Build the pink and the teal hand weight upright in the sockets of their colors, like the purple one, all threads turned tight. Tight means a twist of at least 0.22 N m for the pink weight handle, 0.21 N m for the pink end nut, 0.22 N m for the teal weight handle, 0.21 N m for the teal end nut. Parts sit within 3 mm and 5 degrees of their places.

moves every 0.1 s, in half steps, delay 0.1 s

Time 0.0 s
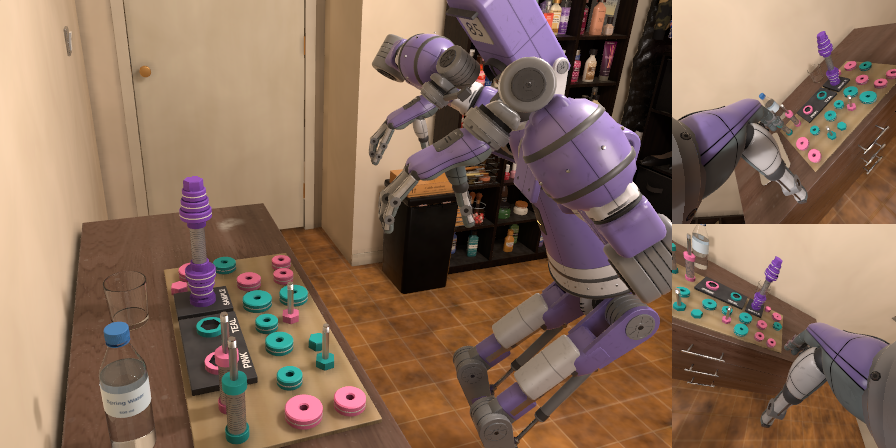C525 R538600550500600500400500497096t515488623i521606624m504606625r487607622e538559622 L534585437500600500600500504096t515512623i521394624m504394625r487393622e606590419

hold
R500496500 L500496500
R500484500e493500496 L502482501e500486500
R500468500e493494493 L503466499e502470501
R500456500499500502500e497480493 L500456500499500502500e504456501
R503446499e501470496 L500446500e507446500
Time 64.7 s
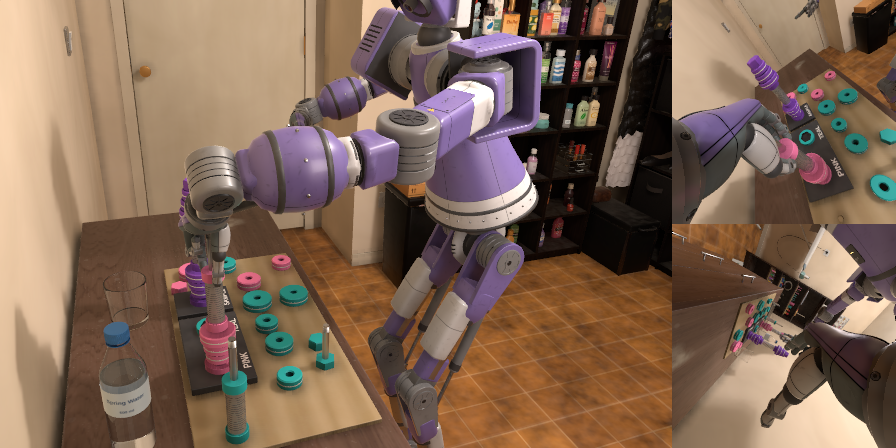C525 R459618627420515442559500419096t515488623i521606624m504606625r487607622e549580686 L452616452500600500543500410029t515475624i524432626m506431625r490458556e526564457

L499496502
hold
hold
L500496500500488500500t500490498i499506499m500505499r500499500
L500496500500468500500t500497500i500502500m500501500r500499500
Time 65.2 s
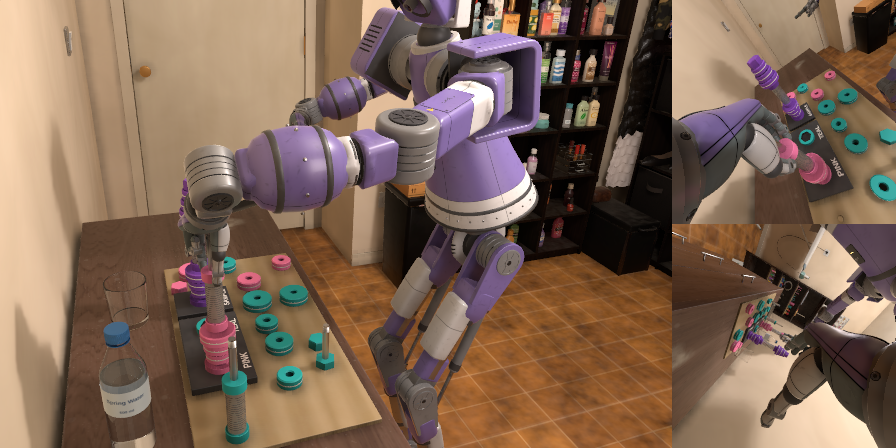C525 R459618627420515442559500419096t515488623i521606624m504606625r487607622e549580686 L452616452500600500543500410029t515475624i524432626m506431625r490458556e526564457

L501496498500436500500t500501500i500499500m500499500r500501500
L502498501500410500500t501501500i500498500r500501500
L502498501500408500500t501501500i500498500m500498500e584482464
L501500503502414501500t501502500i500498500m500497500
L499500502502416501500t501506500i500493500m500494500r500500502
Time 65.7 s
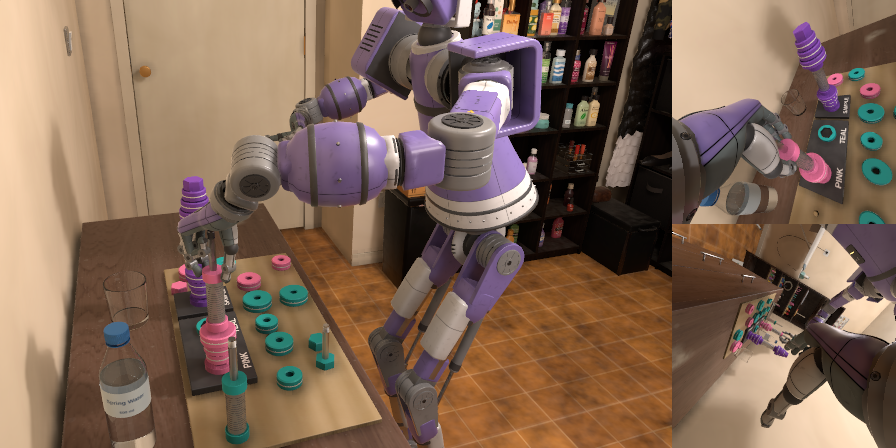C525 R459618627420515442559500419096t515488623i521606624m504606625r487607622e549580686 L452616452501600499587499450033t514478625i525430626m506430625r490458556e544563447

L502502501502418501500t501506500m500494500r500501505
L502500501500420500500i499495500r500502506
L500502500500414500500r500502506
L498500499500408500500r500501505
L498498499500402500500
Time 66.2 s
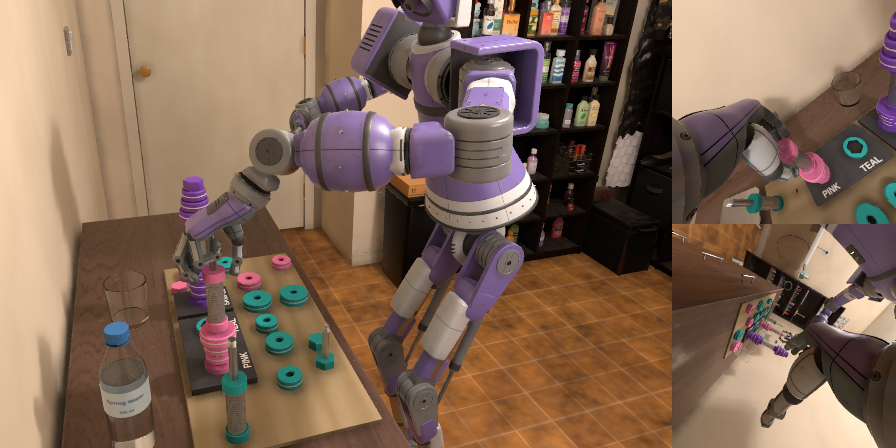C525 R459618627420515442559500419096t515488623i521606624m504606625r487607622e549580686 L453616452501600500595499532047t515484625i524423626m506423626r490460563e550559445

L498498499500396500500
L498500499498394499500t500499500e424502531
L498502499498390499500
L498500499498392499500r500500501
L500500500499394497500e415508556
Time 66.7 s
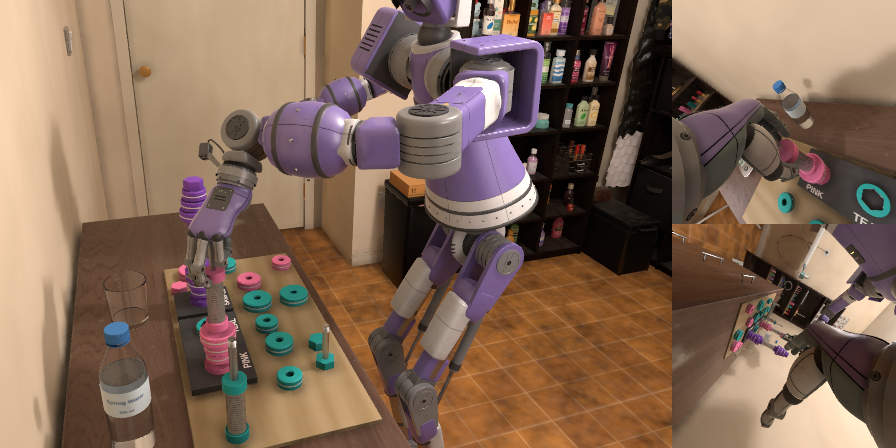C525 R459618627420515442559500419096t515488623i521606624m504606625r487607622e549580686 L452616452499600500527500596046t515484625i524423626m506423626r490460565e534561452

L502500501499390497500t500495500i500507500m500505500
L501502503499392497500t500489500i500512500m500511500e419500571
L502504504501420498500t500488500i500514500m500512500e439484555
L501498503498476499500t500488500i500507500m500512500
L500498500500534500500t501496499i499503499m500501499r500500499e520482477
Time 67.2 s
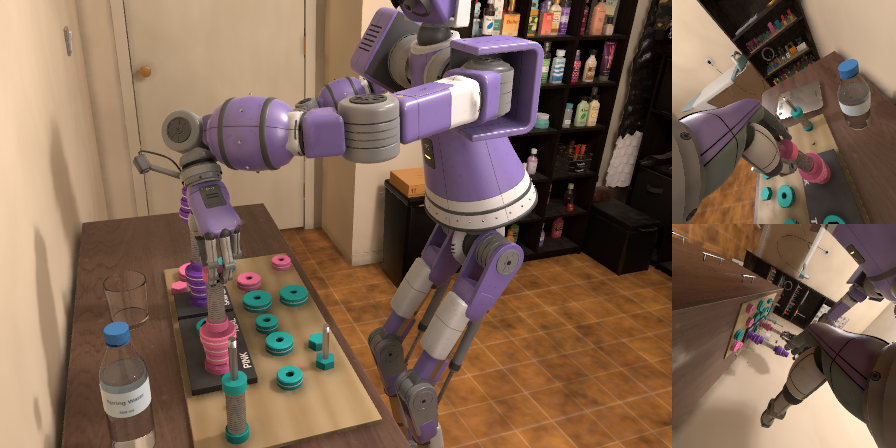C525 R459618627420515442559500419096t515488623i521606624m504606625r487607622e549580686 L452616452500600500445500584030t515477625i524433627m506431627r490460566e513561467

L501500498500576500500t501490497i499504498m500503497r500500498
L503502499500598500500t500485495i499508497m500505496r500500497
L502500501503606499500r500500497
L500498500501606498500t500485496i499510497m500508497r500500497
L500498500500604500500m500508498r500500497
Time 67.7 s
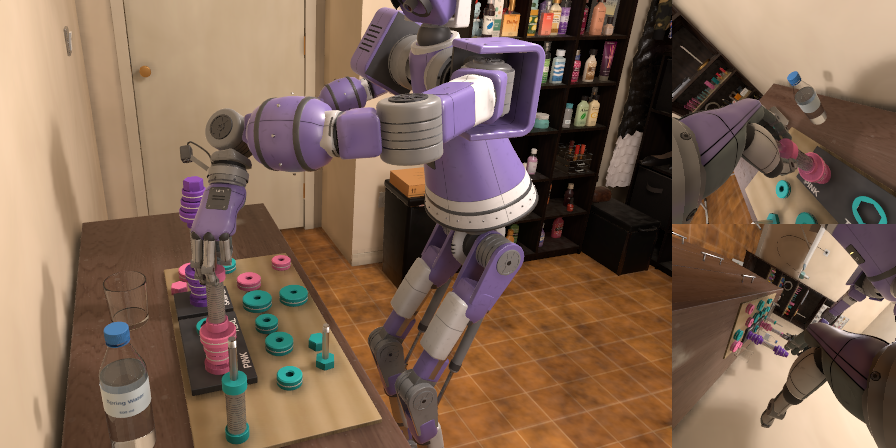C525 R459618627420515442559500419096t515488623i521606624m504606625r487607622e549580686 L452616452500600500511500599029t516475624i524432626m506431625r490460563e527557455

L500498500502608501500i498510498r500500497e584496460
L502498501502608501500
L500498500502604501500r500499497
L500498500502594501500
L501500498502584501500
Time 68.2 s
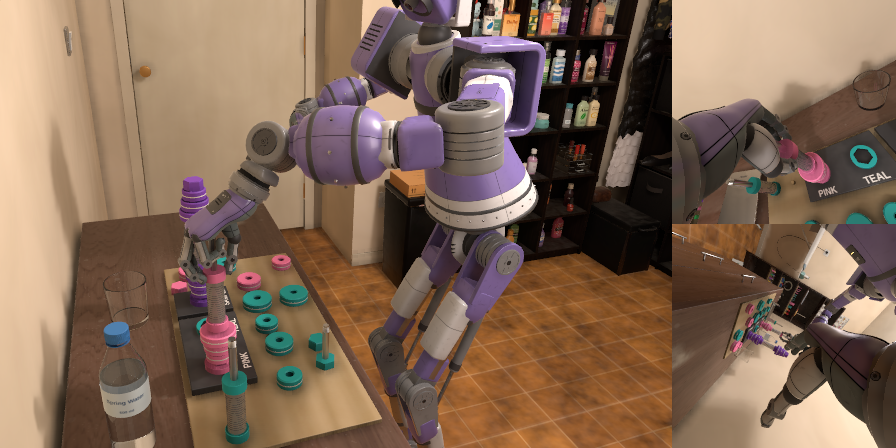C525 R459618627420515442559500419096t515488623i521606624m504606625r487607622e549580686 L452616452501600499592499538028t516475624i524433626m506432625r490459558e547557446

L499498497502578501500r500499498e507500497
L499498497502578501500
L499498497500578500500
L498498499500582500500r500498499
L497498501502586501500
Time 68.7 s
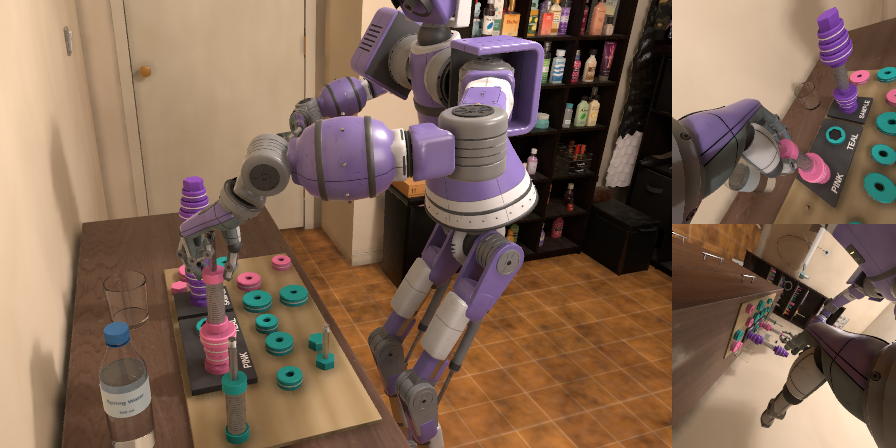C525 R459618627420515442559500419096t515488623i521606624m504606625r487607622e549580686 L453616452501600500594499465028t516475624i524433626m506432625r490458556e548559446

L497498501502588501500
L498498499500590500500
L499498502500576500500t499490498i499506499m500505499
L501498503500530500500t500498500i500501500m500501500
L502498501498478499500t500501500i500499500m500499500
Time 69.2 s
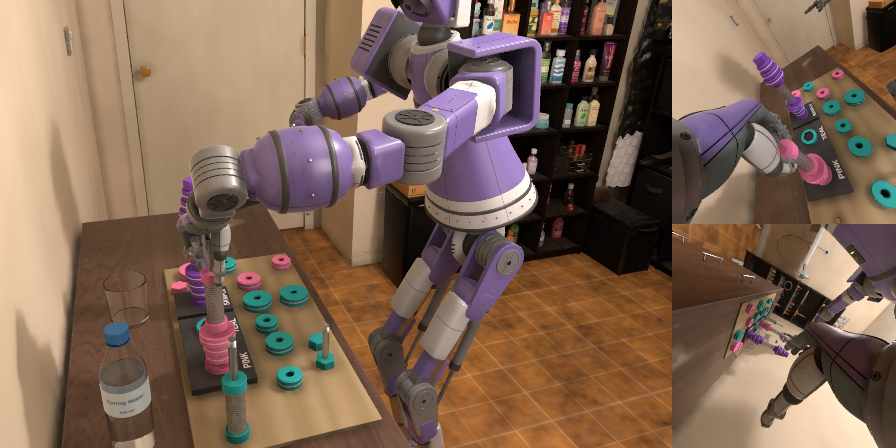C525 R459618627420515442559500419096t515488623i521606624m504606625r487607622e549580686 L452616452500600501549501413029t516476624i524433626m506432626r490456555e529564455

L504500498497434498500t500501500i500499500
L503500499498408499500t501501500i500498500m500498500
L502500501500406500500t501502500i500498500m500497500
L499500502502410501500t500506499i499491499m500493499r500501503e559474477
L499500502501416503500m500493499r500503506
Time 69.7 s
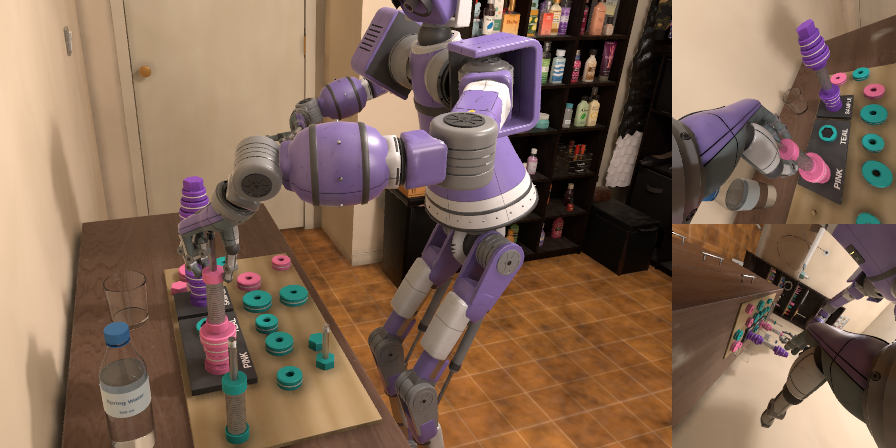C525 R459618627420515442559500419096t515488623i521606624m504606625r487607622e549580686 L452616452501600500592499461035t516479625i524429626m506428626r490457555e545562447

L502500501500418500500t499504500r500503506
L502500501500418500500i500499500r500502506
L498500499500414500500r500500505
L498500499500408500500
L497500501499402502500m501500500r500500502
